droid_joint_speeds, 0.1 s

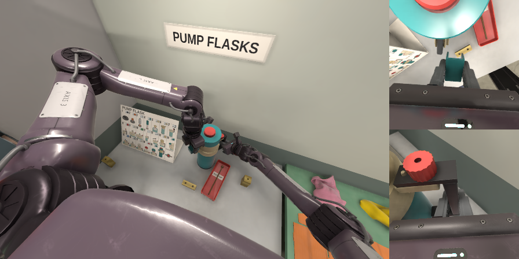R joints 44 16 -74 56 -14 0 -134, 627 59 152, 51 67 -55, 79 -61 0, 15. L joints 103 42 -116 115 -70 2 -55, 422 168 308, 1 -1 -100, -58 -81 0, 28. Torso joints 880. Camera 127 32 846, 58 26 -77, 40 -92 0

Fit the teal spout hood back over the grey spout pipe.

[0.00, 0.01, 0.00, 0.02, -0.02, -0.02, 0.02, 0.92, 0.01, 0.05, -0.03, -0.23, 0.00, 0.07, -0.29, 0.81, 0.000]
